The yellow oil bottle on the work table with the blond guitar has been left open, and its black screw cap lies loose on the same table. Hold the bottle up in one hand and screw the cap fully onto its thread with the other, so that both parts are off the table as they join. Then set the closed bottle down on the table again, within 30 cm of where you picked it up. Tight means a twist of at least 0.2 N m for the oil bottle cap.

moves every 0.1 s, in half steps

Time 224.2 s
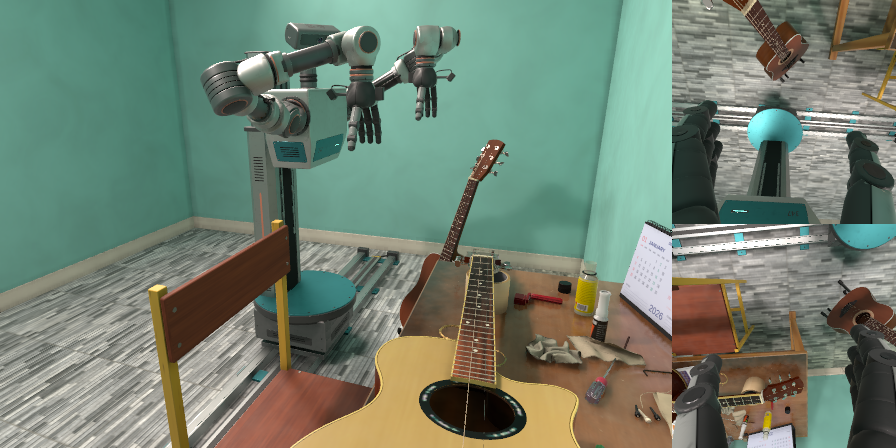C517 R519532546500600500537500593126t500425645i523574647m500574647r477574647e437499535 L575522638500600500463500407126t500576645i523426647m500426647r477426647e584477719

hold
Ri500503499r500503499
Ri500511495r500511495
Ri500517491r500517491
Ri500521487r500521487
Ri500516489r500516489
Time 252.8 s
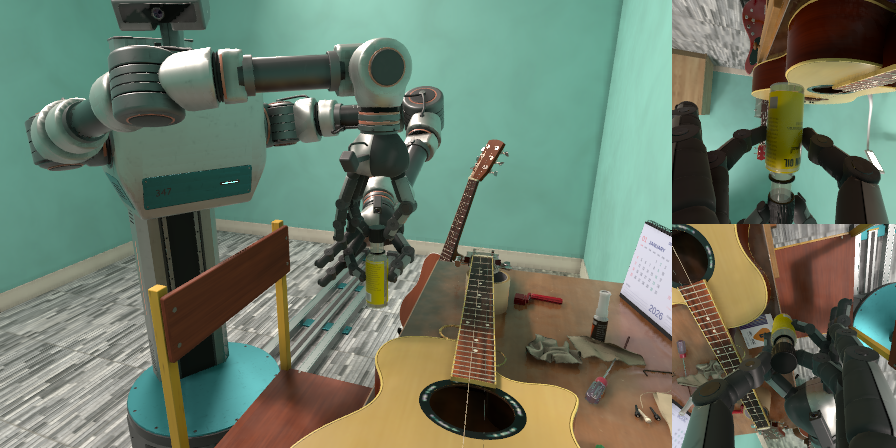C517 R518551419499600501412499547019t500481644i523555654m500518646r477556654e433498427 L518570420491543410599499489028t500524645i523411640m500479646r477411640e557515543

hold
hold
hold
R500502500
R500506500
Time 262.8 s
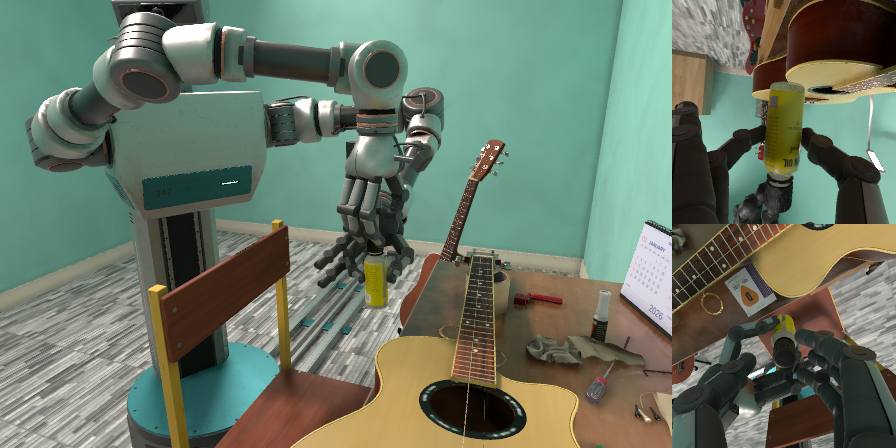C517 R518550419501600500429501430053t500462644i523520647m500533646r477520647e433487434 L518571420491543410599498489028t500523644i523411640m500478646r477411640e557516543

R464426483 L502500501
R447444473e451450474 L514500506500498500500t500478491m500533484
R440470471e441454466 L533498514500496500500
R448484475 L554498523501494502500
R460490482 L571500530502492501500
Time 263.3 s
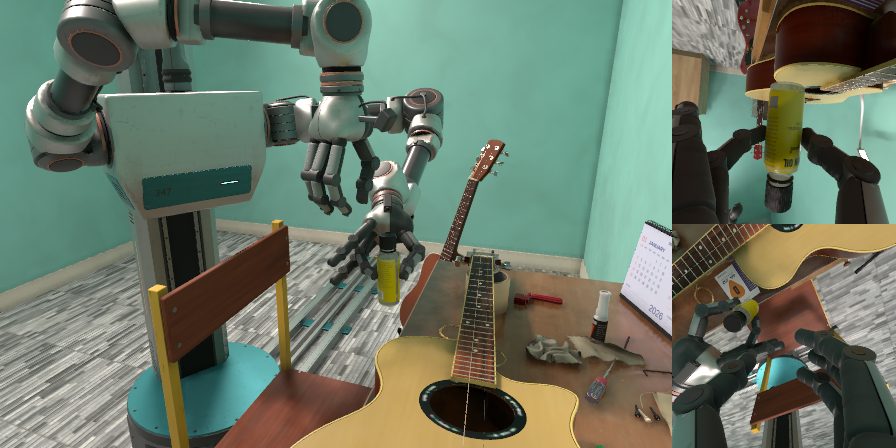C517 R504537412501600500429501430053t500462644i523520647m500533646r477520647e419475426 L525571423493543410600499492028t500523644i523411640m500478646r477411640e558516549

R479496491 L583500537502490499500
L590498540500488500500
L594498541501488502500
L594498541501488502500
L592498539500490500500
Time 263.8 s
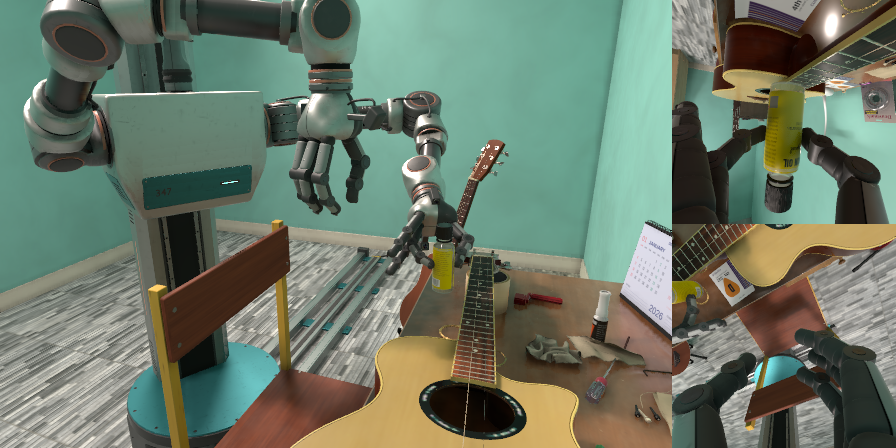C517 R502537411501600501429501430053t500462644i523520647m500533646r477520647e417474425 L550570434502544410600500502028t500523644i523411640m500478646r477411640e559518566

L592498539500490500500
L592498541500488500500
L592498539501488502500
L592500539501488502500
L592500541500488500500
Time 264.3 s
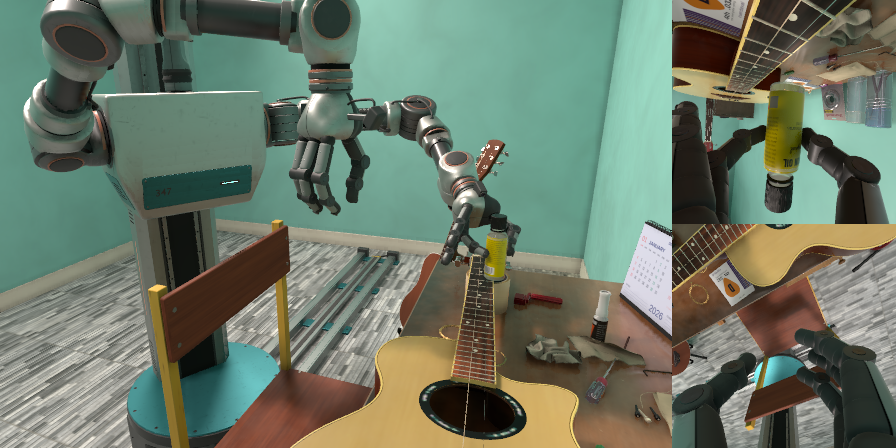C517 R501537411501600501429501430053t500462644i523520647m500533646r477520647e417474425 L576570445511544411599501513028t500523644i523411640m500478646r477411640e558521577

L592498541500488500500
L594498539500488500500
L594500539500488500500
L592498539500488500500
L592498539498488501500
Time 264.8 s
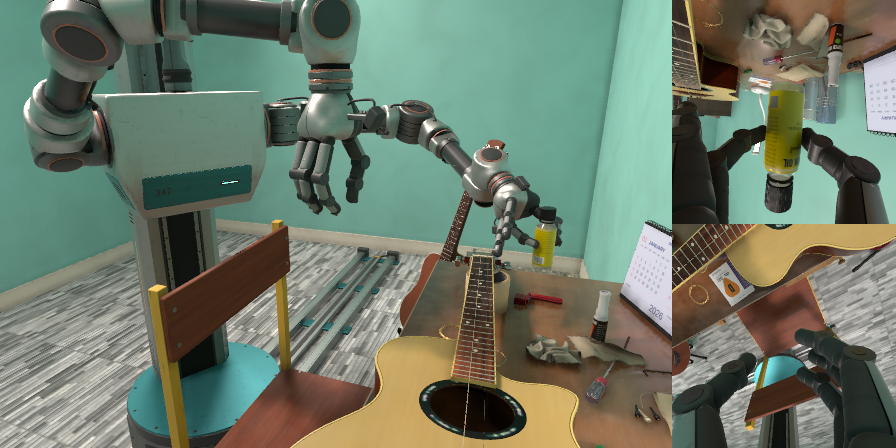C517 R502537411501600501429501430053t500462644i523520647m500533646r477520647e417474425 L603570456520544413597501523028t500523644i523411640m500478646r477411640e557524582

L592502541498488501500
L592510539500490500500
L587522536500492500500
L573546532
L554570524
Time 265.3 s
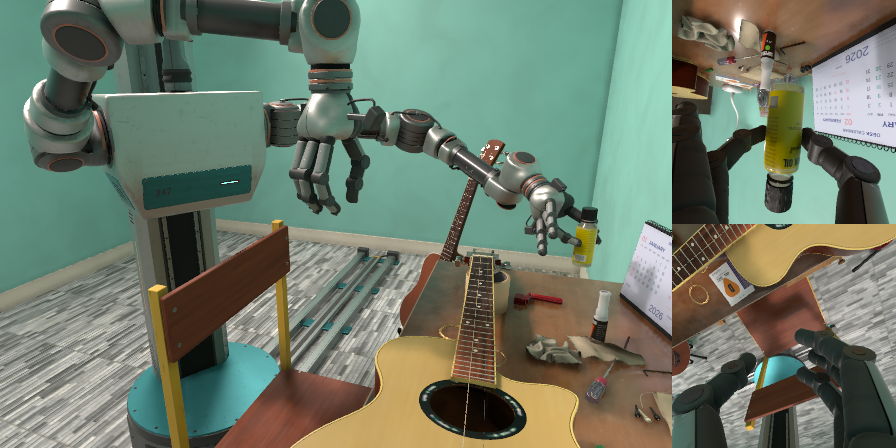C517 R501537411501600500429501430053t500462644i523520647m500533646r477520647e417474425 L627575467526544414595502530028t500523644i523411640m500478646r477411640e558531579

L533582514
L512584505
L500574500
L500560500
L500544500
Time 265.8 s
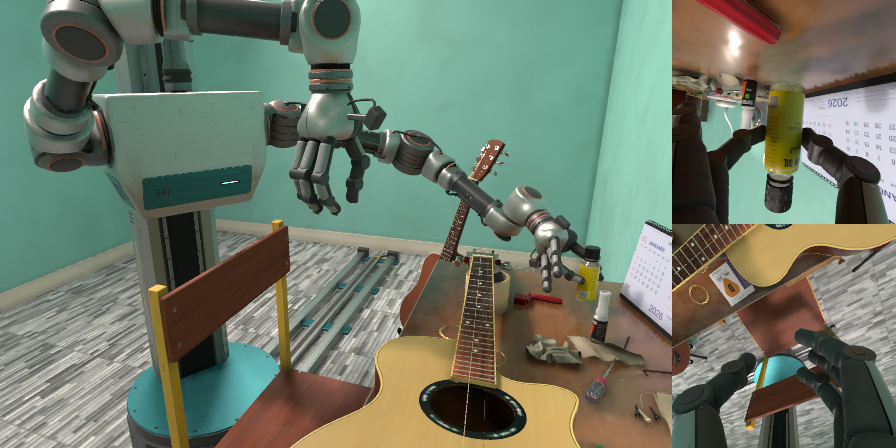C517 R502537411501600501429501430053t500462644i523520647m500533646r477520647e417474425 L631596469526544414595502530028t500523644i523411640m500478646r477411640e556546573

L500532500
L500522500
L498514501
L499506498
hold
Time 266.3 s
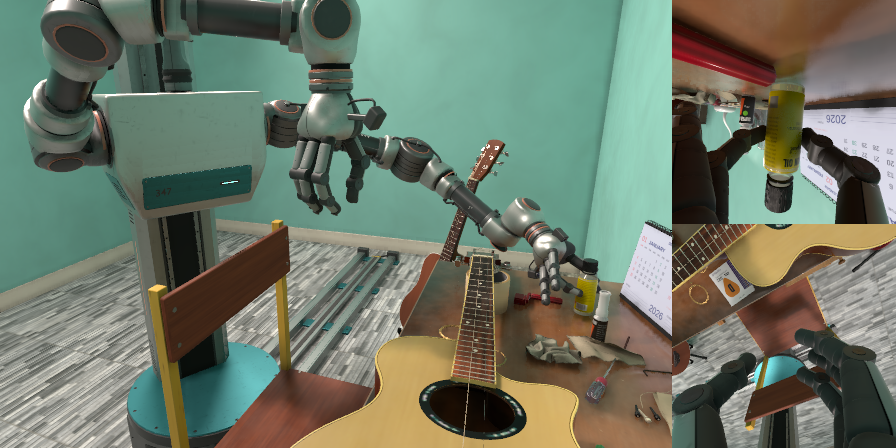C517 R502537411501600501429501430053t500462644i523520647m500533646r477520647e417474425 L631602469527544414595502531028t500523644i523411640m500478646r477411640e555549571

hold
hold
Lt500489497m500518494
Lt500500499m500501500
Lt500501500m500499500
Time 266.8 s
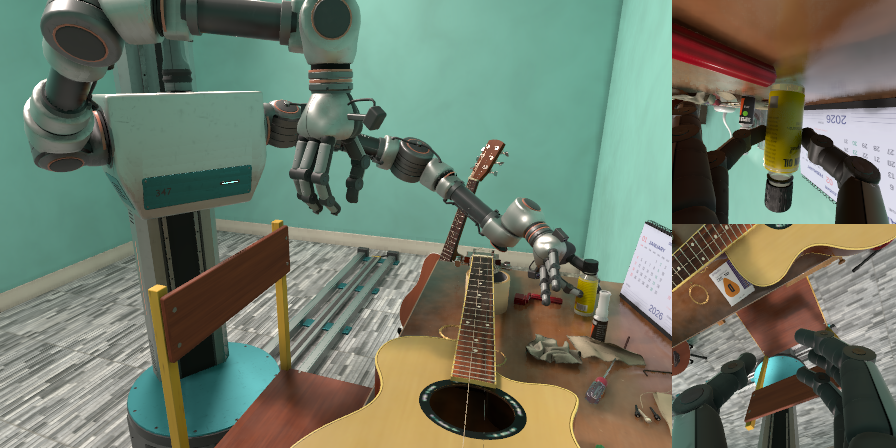C517 R502537411501600501429501430053t500462644i523520647m500533646r477520647e417474425 L631602469527544414595502531029t500524644i523411640m500477647r477411640e555549571

Lt500501500m500499500
Lt500502500m500499500
Lt500502500m500498500
Lt500510500i500494496m500491499r500494496
Li500493495r500493495
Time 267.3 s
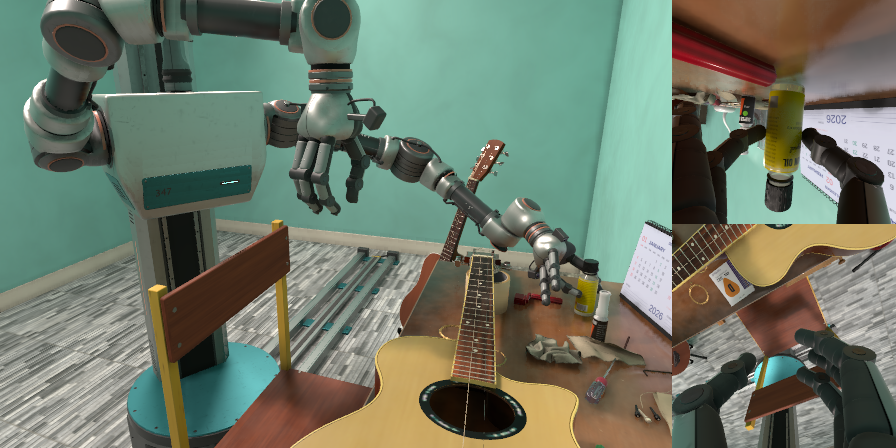C517 R502537411501600501429501430053t500462644i523520647m500533646r477520647e417474425 L631602469527544414595502531037t500528644i523410640m500473647r477410640e555549571

Lt500507500m500494500
Li500494495r500494495
L497492505i500495496r500495496
L495478514
L494460524i500496497r500496497
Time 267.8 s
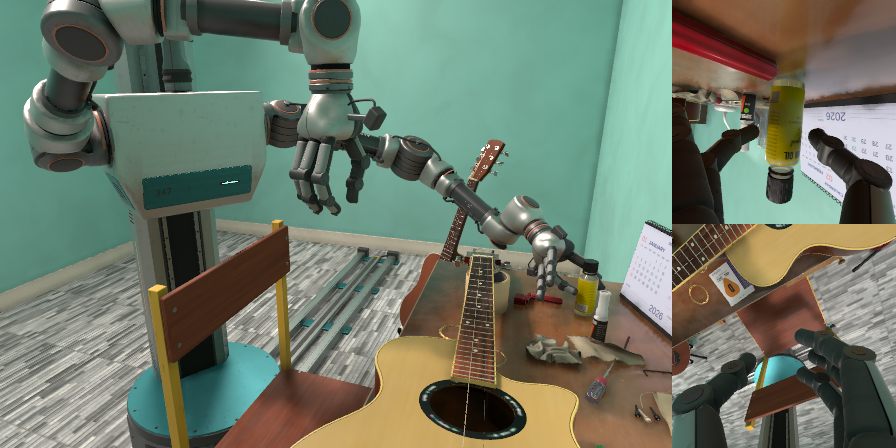C517 R502537411500600501429501430053t500462644i523520647m500533646r477520647e417474425 L631600470527544414595502531050t500535644i523402634m500467647r477402634e555548574

L491444534i500496496r500496496
L486432541i500496496r500496496
L486422545500502500500
L484416548
L484416548
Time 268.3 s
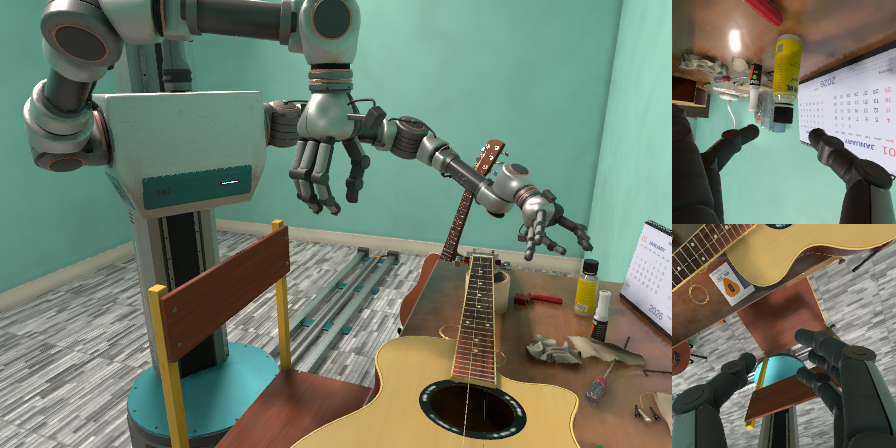C517 R502537411501600501429501430053t500462644i523520647m500533646r477520647e417474425 L627580481527544414595502531050t500535644i523402633m500467647r477402633e554534590

L487426543
L490442532
L493464519
L498486509
hold
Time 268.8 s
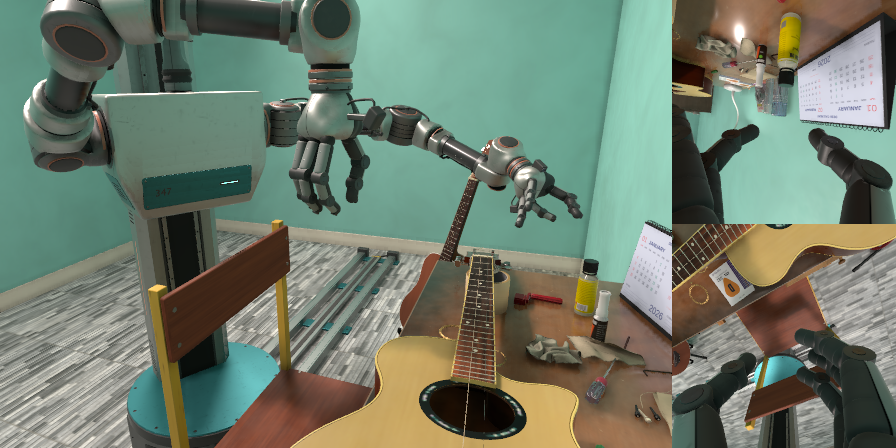C517 R501537411501600501429501430053t500462644i523520647m500533646r477520647e417474425 L625567489527544414595502531050t500535644i523402633m500467647r477402633e552528599

hold
hold
hold
hold
hold
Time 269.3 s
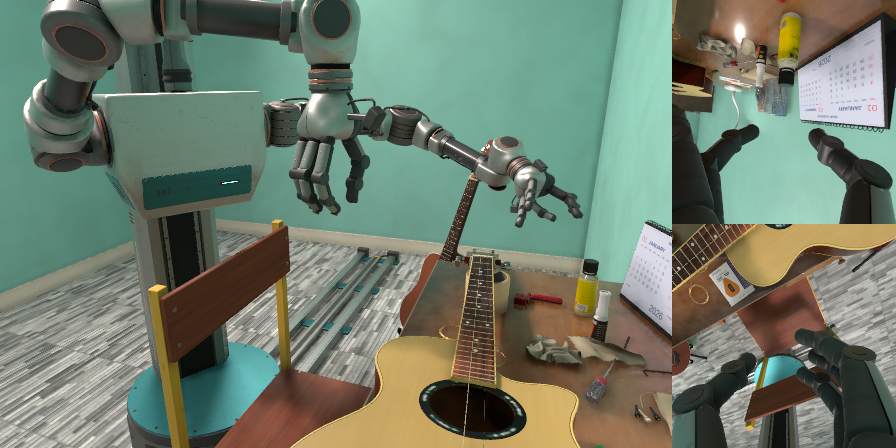C517 R502537411501600501429501430053t500462644i523520647m500533646r477520647e417474425 L625567489526544414595502530050t500535644i523402633m500467647r477402633e552528599

hold
hold
hold
hold
hold
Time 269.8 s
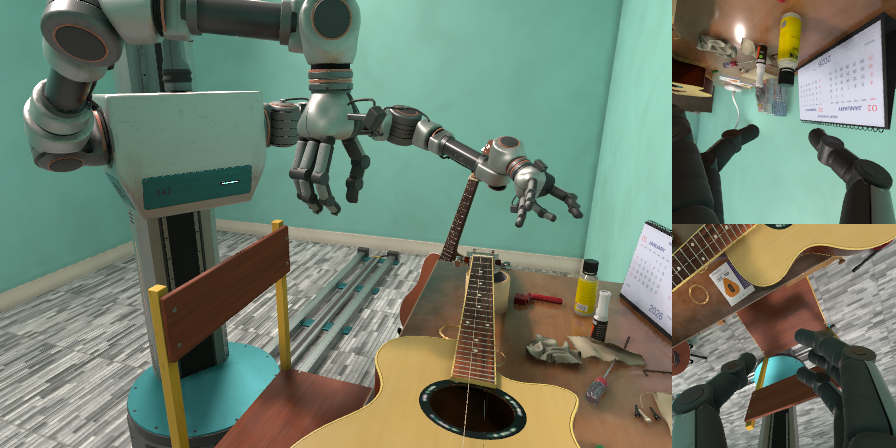C517 R502537411501600501429501430053t500462644i523520647m500533646r477520647e417474425 L625567489526544414595502530050t500535644i523402633m500467647r477402633e552528599

done
